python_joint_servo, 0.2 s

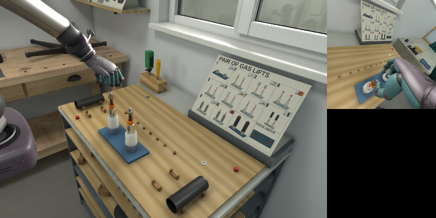R joints 32 7 53 123 123 -45 -67, 460 42 247, 13 12 -98, 64 -77 0, 17, tips 18 24 110, 17 70 113, 6 43 79, -10 39 68, -21 39 60. Torso joints 718. Base. Camera 101 -680 629, 57 64 -52, 77 -64 5
arm.servo_j([0.559, 0.117, 0.924, 2.153, 2.150, -0.784, -1.173])
arm.gripper.move(0.017)
arm.move_thumb(0.018, 0.024, 0.110)
arm.move_index(0.017, 0.070, 0.113)
arm.move_middle(0.006, 0.043, 0.079)
arm.move_ring(-0.010, 0.039, 0.068)
arm.move_little(-0.021, 0.039, 0.060)
torso.move(0.718)
base.move(0.000, 0.000, 0.000)

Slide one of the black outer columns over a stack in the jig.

arm.gripper.move(0.077)
arm.move_thumb(0.017, -0.008, 0.124)
arm.move_index(0.020, 0.103, 0.125)
arm.move_middle(0.004, 0.091, 0.126)
arm.move_ring(-0.013, 0.073, 0.120)
arm.move_little(-0.023, 0.053, 0.102)
